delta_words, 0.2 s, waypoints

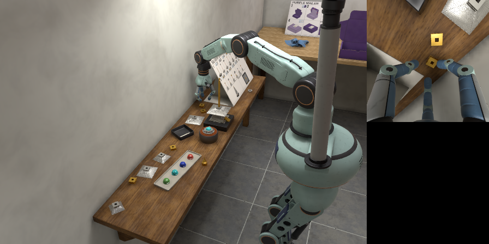R 72 896 1646, 0 100 0, -95 0 31, 44, tips 0 -30 147, 26 15 146, -26 15 147. Base. Camera 961, -3 54 84, 100 5 0

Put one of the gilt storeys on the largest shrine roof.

R down 6 tipaway 0 open 1i500499500m500500500
